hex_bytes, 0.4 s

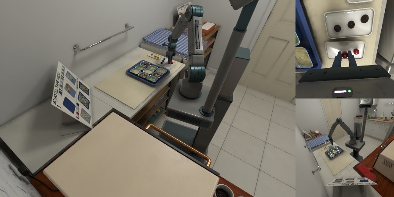R 236 822 1374, 1 100 -1, 58 0 81, 20. Base. Camera 872, 2 69 73, 100 -3 0

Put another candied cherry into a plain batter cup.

94648B60A800800800D91800800800
